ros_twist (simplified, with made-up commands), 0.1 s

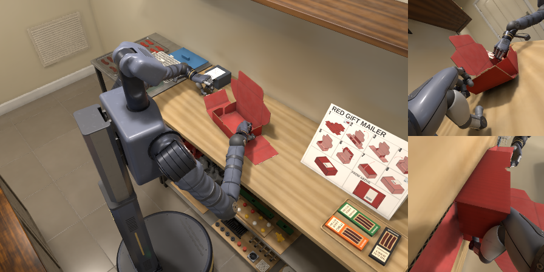R 586 28 831, 85 -4 -52, 6 100 2, 0, tips 18 37 107, 19 50 108, 6 46 62, -10 43 56, -22 42 51. L 558 394 856, 21 -63 -75, -24 71 -67, 29, tips 16 -17 107, 16 -78 107, 6 -44 75, -10 -40 66, -22 -39 60. Base. Camera -174 -882 1975, 34 63 -70, 86 -51 -5

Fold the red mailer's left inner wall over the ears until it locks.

right_twist: {linear: {x: 0.000, y: -0.015, z: -0.003}, angular: {x: -0.04, y: -0.12, z: -0.03}}
right_gripper: {position: 0.000}
right_thumb: {thumb_x: 0.000, thumb_y: 0.000, thumb_z: 0.000}
right_index: {index_x: 0.000, index_y: 0.000, index_z: 0.000}
right_middle: {middle_x: 0.000, middle_y: 0.000, middle_z: 0.000}
right_ring: {ring_x: 0.000, ring_y: 0.000, ring_z: 0.000}
right_little: {little_x: 0.000, little_y: 0.000, little_z: 0.000}
left_twist: {linear: {x: -0.008, y: 0.013, z: -0.076}, angular: {x: 0.30, y: 0.12, z: 0.00}}
left_gripper: {position: 0.028}
left_thumb: {thumb_x: 0.000, thumb_y: 0.000, thumb_z: 0.000}
left_index: {index_x: 0.000, index_y: 0.000, index_z: 0.000}
left_middle: {middle_x: 0.000, middle_y: 0.000, middle_z: 0.000}
left_ring: {ring_x: 0.000, ring_y: 0.000, ring_z: 0.000}
left_little: {little_x: 0.000, little_y: 0.000, little_z: 0.000}
cmd_vel: {linear: {x: 0.000, y: 0.000}, angular: {z: 0.00}}
